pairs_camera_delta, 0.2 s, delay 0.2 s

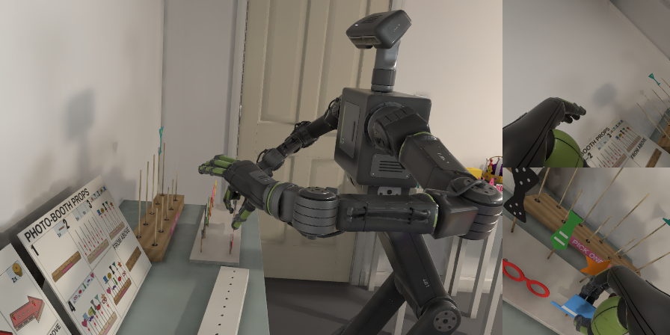R -53 149 1550, -14 96 24, -99 -13 -4, 17, tips 15 31 124, 24 63 126, 7 63 126, -10 40 66, -21 39 60. L -51 55 849, -62 42 66, 39 90 -21, 96, tips 15 12 123, 21 -106 124, 4 -106 125, -13 -107 122, -28 -104 102. Base. Camera 1371, 8 -97 -24

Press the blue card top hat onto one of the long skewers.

R: position x=+0 y=+0 z=+0 grip=-13 thumb thumb_x=+0 thumb_y=+5 thumb_z=+0 index index_x=+0 index_y=-8 index_z=+0 middle middle_x=+0 middle_y=-7 middle_z=+0 ring ring_x=+0 ring_y=+0 ring_z=-1 little little_x=+1 little_y=+0 little_z=-1 | L: position x=+0 y=+0 z=+0 rotation rx=-0.1 ry=+0.0 rz=+0.0 | base forward=+0 left=+0 turn_left=+0.0
